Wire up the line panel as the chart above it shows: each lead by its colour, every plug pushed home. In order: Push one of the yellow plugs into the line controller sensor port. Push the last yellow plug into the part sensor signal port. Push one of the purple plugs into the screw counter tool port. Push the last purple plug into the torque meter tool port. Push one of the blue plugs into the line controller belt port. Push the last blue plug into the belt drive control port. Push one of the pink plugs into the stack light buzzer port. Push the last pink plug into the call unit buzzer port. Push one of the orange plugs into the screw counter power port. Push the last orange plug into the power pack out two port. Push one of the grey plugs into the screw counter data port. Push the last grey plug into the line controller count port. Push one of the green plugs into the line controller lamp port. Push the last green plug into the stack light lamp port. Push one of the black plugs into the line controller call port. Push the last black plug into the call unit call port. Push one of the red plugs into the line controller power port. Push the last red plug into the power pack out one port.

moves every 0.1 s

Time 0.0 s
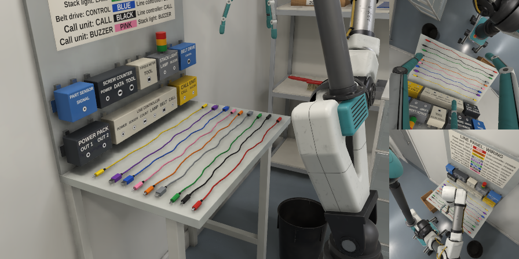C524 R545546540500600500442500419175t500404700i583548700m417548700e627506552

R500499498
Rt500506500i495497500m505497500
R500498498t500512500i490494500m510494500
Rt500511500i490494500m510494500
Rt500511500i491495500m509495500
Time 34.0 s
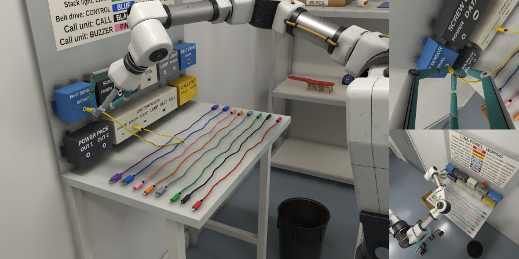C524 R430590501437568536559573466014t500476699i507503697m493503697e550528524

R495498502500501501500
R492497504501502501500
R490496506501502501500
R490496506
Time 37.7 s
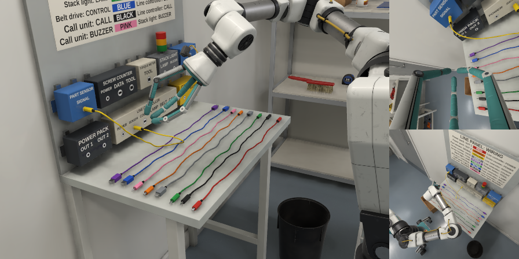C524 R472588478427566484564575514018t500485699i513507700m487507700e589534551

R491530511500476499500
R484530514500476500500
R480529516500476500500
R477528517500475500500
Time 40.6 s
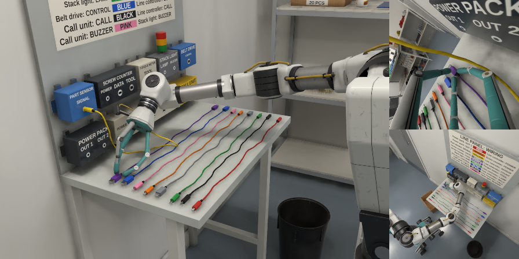C524 R442636494465564432530576557018t500485699i513508700m487507700e558584534

R500509497
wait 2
Rm500502500
Rm500503500
Ri500503501
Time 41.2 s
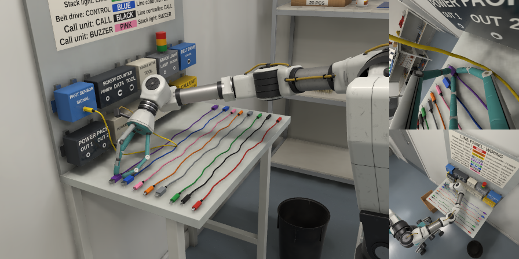C524 R442637494464564432530577557017t500485699i513506699m487506699e558585533

Rt500491500i487494497m513495497
Ri482492493m518492493
Ri486494494m514494494
Ri489498495m512499495
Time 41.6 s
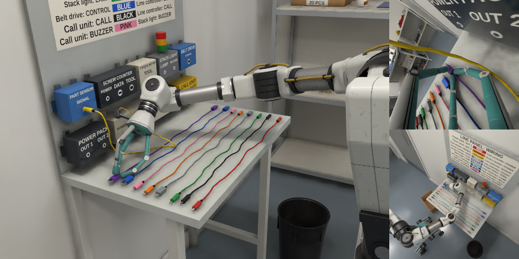C524 R442638494464564432530576557014t500476699i507500697m492501697e558585533

Ri489500496m511501496
Rm511501497
Ri489498496
hold
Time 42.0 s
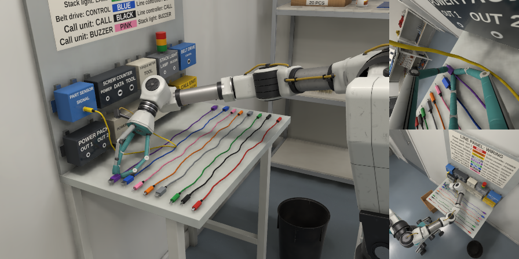C524 R442638494464564432530576557014t500476699i507501697m492502697e558585533

hold
hold
R502493498
R504486497500501500500e504492506
R510477496501502500500
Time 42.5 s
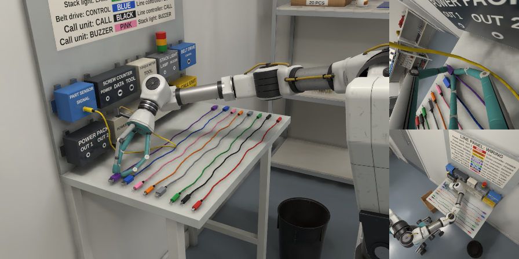C524 R443637494464564432530576557014t500476699i507501697m492502697e558584534

R518471494501503500500
R529466492502505499500
R538463491502508498500
R548460490503512498500
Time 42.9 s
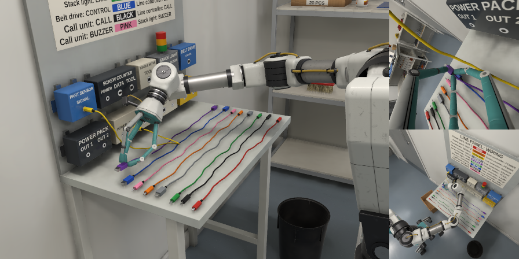C524 R449628493462566435533575557014t500476699i507501697m492502697e569578543

R554459489502516498500
R554461489501520498500
R551464490500523499500
R546469491499524500500e558465516
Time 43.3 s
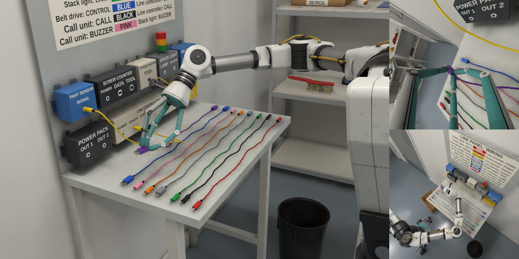C524 R465615492451568446546573551014t500476699i507501697m492503697e590567554

R542472493499524500500e552465511
R538475496499524500500
R535476500499524500500
R532478505499525500500
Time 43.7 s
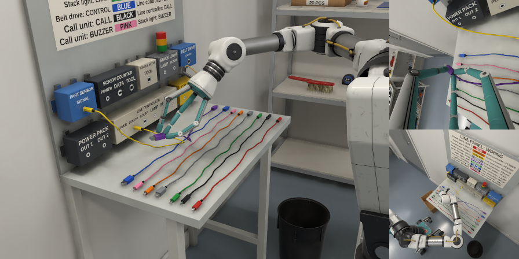C524 R480605493436568464559574534014t500476699i507501697m492503697e606555558

R530479510499525499500
R527481515500525499500
R524481520500525498500
R521482524500525498500
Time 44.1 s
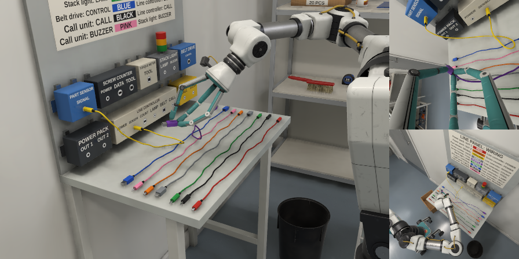C524 R488599499428568484566574515014t500476699i507501697m492503697e615547558

R520483527500525498500e516484496
R518484529500526499500
R517483530501526500500
R515483529501525501500
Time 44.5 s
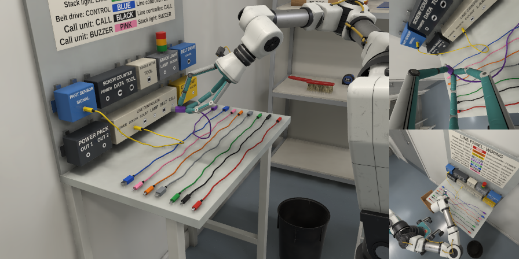C524 R494594511427568505568573495014t500476699i507501697m492503697e620542557

R511483529501525502500
R496485532501524502500
R478487535501522502500e473487498
R460492537501518500500e460489499
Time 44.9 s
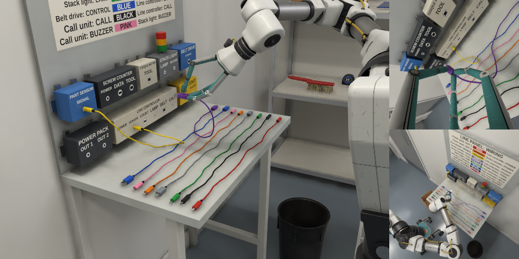C524 R494589523430567525563575477014t500476699i507501697m492503697e617538556

R449496537500514499500e454492497
R445498535500510498500e452495495
R446500533499508498500e454499494
R451501529500506498500e461501495
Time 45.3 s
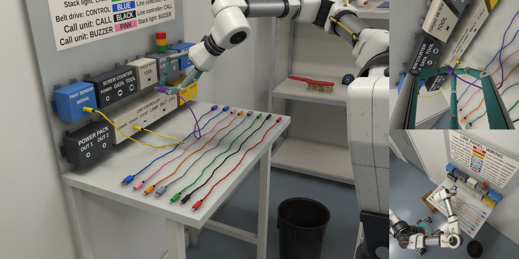C524 R476589536435569534561573468014t500476699i507501697m492503697e601536554

R458501525500504499500e468503495
R467501519
R475501514
R485500508
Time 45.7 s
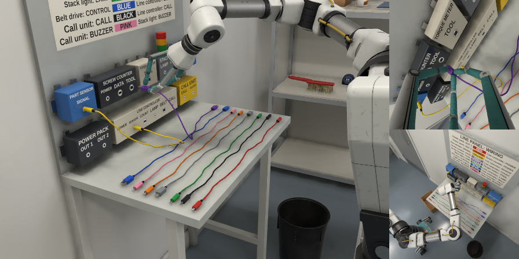C524 R464590543438570536560572466014t500476699i507501697m492503697e591536552

hold
hold
hold
hold
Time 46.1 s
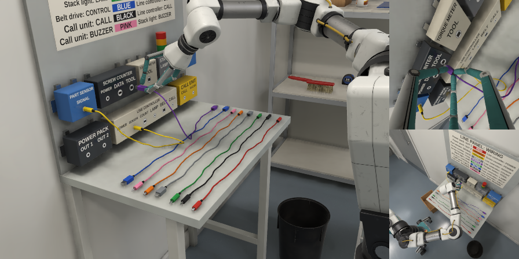C524 R462590544437569536560572466014t500476699i507501697m492503697e589536552

R497499501496503501500
R494500504492505501500
R492500505491505501500
R492500505493503501500
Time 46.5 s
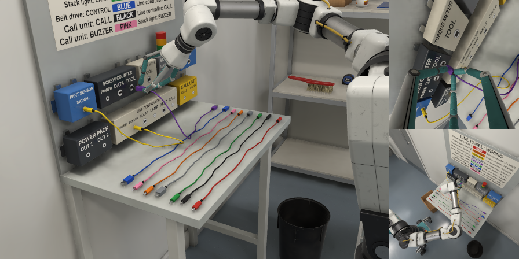C524 R460590545438571534558570458014t500476699i507501697m492503697e588538552

R493499504
R494498503
R494498503
R494497502
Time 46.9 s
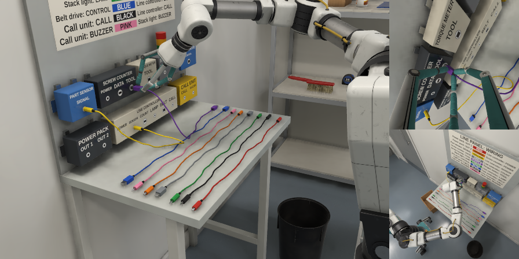C524 R458590547439572532557569455014t500476699i508502697m492504697e587538551

R495498501
hold
hold
hold
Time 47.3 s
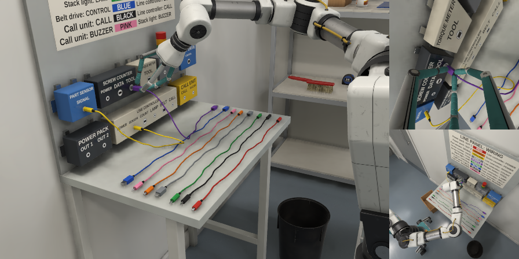C524 R457590547439572532558569456015t500476699i508503697m493505698e586539551

hold
R496497501501501504500
R494496503502502506500
R492495505502502506500
R492494505
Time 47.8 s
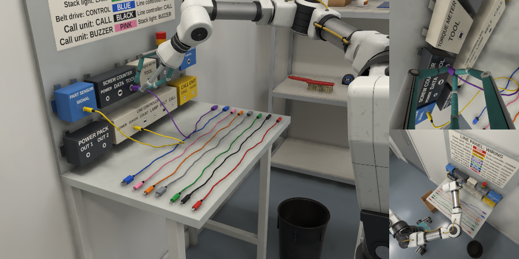C524 R456589548436569533554571455017t500476699i508505697m493507698e587539551

R491494506
R490495506i488492495m510492496
R489495507i487490495
R490496506m509490496
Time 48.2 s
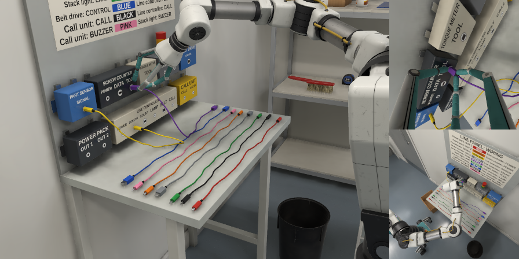C524 R454588549436569534553572455021t500476699i509509698m492511698e585539551

R492495505i488490495m511491495
R492496505m511490495
hold
hold
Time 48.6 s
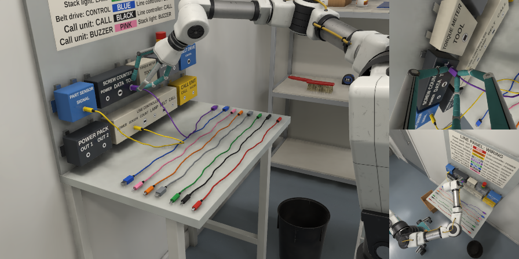C524 R453588549436569534554571455025t500476699i509513698m492515698e585539551

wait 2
R497501501t500502500i506496502m494493501
R500503498t500505500
R503505495e506500502
R506505494t500505500
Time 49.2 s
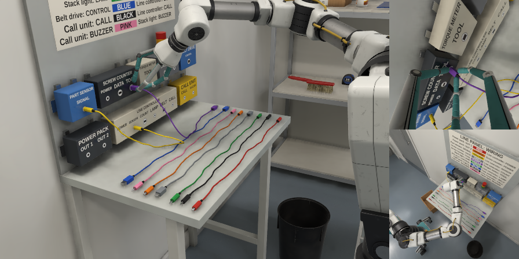C524 R454589549435568534553572455022t500480699i514509700m489511699e585539551

R507502494t500501500i499499500
R508499494t500505498i491495497m508495497
R508492495t500508497i487492495m512493496
R508486495t500501500i500499500m500500501
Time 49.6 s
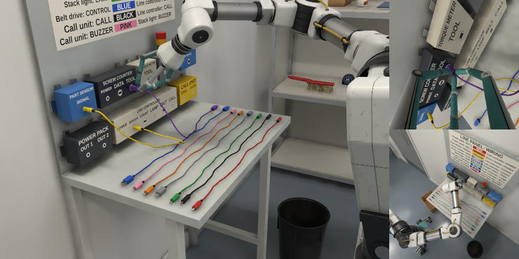C524 R456589548435568534552573456007t500487697i507504697m493504697e587538552

R513479492t500498502i507504502m494504502
R521476488i508505503m493505502
R532475481502502500500i503502501m497502501
R541477475504504499500
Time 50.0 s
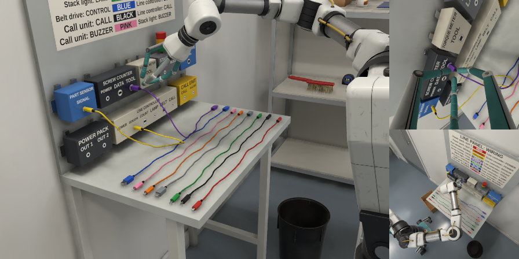C524 R462582545435567535552573456018t500485699i514507699m487508699e592536552

R549482470507508498500e518480498
R555487468508512497500e514477496
R561495473507516498500e511480495
R564502481504519498500e512486497
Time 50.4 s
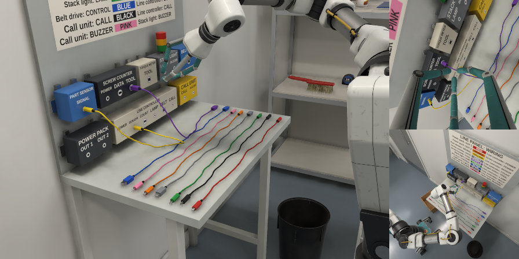C524 R480577537440565547548576456018t500485699i514507699m487508700e598528551

R564509494501522499500e515494500
R562512506499524499500e516499502
R559514520499525500500e521504504
R554513532498525500500
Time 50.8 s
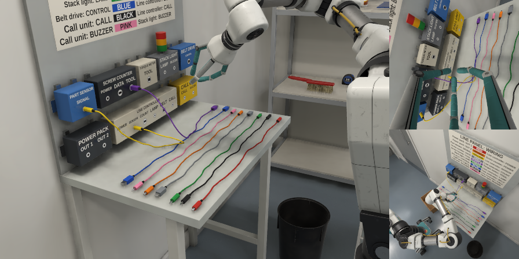C524 R502581540454565561535576445018t500485699i514507699m487508700e603527552

R548513541498524500500
R543513547498524500500
R539513551499523500500
R536512553499523501500e524515504
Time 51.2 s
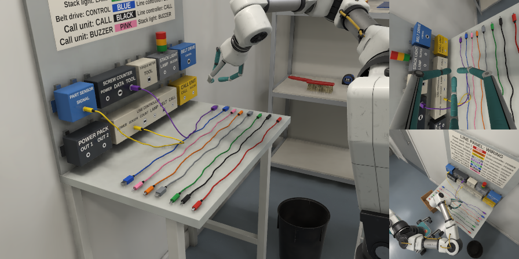C524 R518586556472566569518575436018t500485699i514507699m487508700e612532554

R534513555499523501500e522513503
R531515557500523501500e520513503
R527517558500523501500e512514503
R523521559500523501500e505513503
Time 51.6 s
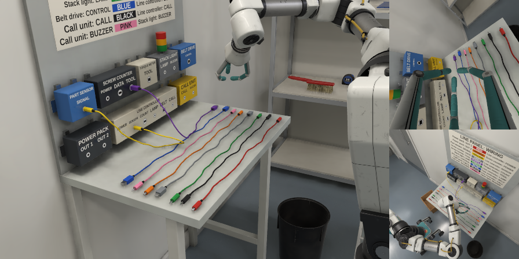C524 R529591576490567574500574433018t500485699i514507699m487508700e618536556

R516525559500524502500
R508530558500524502500
R497536554500524502500
R486541550500522501500
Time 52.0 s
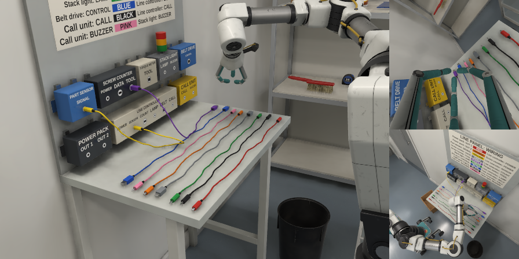C524 R533601596510568573480573435018t500485699i514507699m487508700e613540557

R477544546501520500500
R471545542501518498500
R466544535501515496500
R463542529501512494500
